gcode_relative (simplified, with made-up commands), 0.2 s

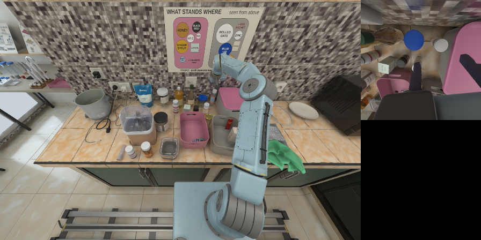R 766 -33 1077, 26 7 -96, 25 -97 0, 72. Base. Head 0 49. Camera 18 186 1557, 66 0 -75, 0 -100 0

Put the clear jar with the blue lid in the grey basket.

M100 (base) -0.1 35.1 0.0
